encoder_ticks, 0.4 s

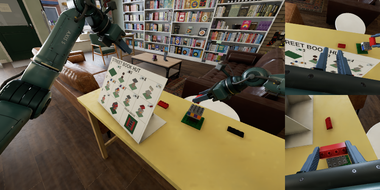R joints 103 63 -105 94 -68 44 -24, 575 -254 146, 48 52 -71, 73 -69 -1, 63. L joints 87 16 -36 67 -114 91 -7, 640 84 341, 50 -50 -71, -72 -70 -1, 22. Torso joints 265. Base. Camera 118 2 453, 84 2 -55, 3 -100 0
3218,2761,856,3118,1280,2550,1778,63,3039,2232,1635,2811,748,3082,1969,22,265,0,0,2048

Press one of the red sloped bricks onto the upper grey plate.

3143,2783,887,3087,1367,2578,1577,53,3039,2232,1635,2811,747,3082,1969,22,265,0,0,2048
